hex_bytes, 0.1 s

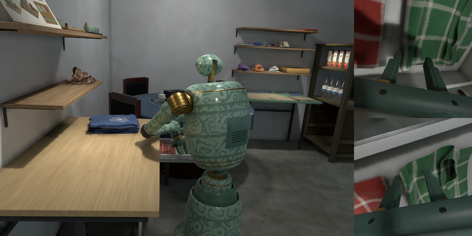R 69 749 2007, 34 94 1, 94 -34 4, 40. L 81 748 1808, 36 93 2, 93 -36 5, 40. Base. Camera 1397, 1 26 97, 100 -5 0

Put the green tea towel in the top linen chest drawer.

7FD8027CB828803802A2E7FE8037CF8237FE800A32800800800
